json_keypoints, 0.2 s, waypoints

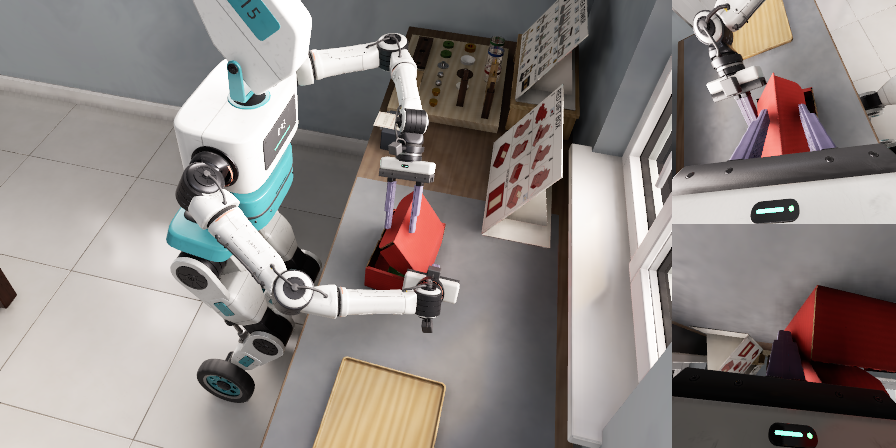R 580 -41 45, -3 83 -56, -100 -4 0, 0. L 472 -39 176, 10 -59 -80, -98 6 -17, 51. Base. Camera 629 -1070 1298, -20 65 -74, 95 32 2
{"right": {"points": [583.7, -140.1, 112.4, 589.9, -40.4, 45.2, 569.9, -41.1, 45.2]}, "left": {"points": [460.2, 31.9, 272.2, 437.3, -37.2, 170.4, 507.7, -41.2, 182.3]}, "base": [0.0, 0.0, 0.000]}

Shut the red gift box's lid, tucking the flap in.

{"right": {"points": [580.9, -137.7, 111.9, 587.7, -37.9, 44.9, 567.7, -38.5, 44.9]}, "left": {"points": [423.5, 34.7, 243.6, 423.3, -35.2, 140.4, 486.0, -38.8, 164.7]}}
